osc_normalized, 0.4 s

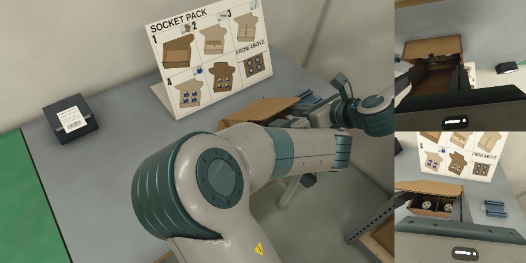R 626 -193 107, 79 0 -62, -1 -100 -1, 2. L 625 -40 107, 78 0 -62, -1 100 -2, 2. Base. Camera 313 335 694, 52 -36 -78, -56 -83 0

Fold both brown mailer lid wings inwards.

[0.000, 0.000, 0.000, 0.000, 0.000, 0.000, 1.00, -0.015, 0.004, 0.015, 0.003, 0.002, 0.001, 0.72, 0.000, 0.000, 0.000]
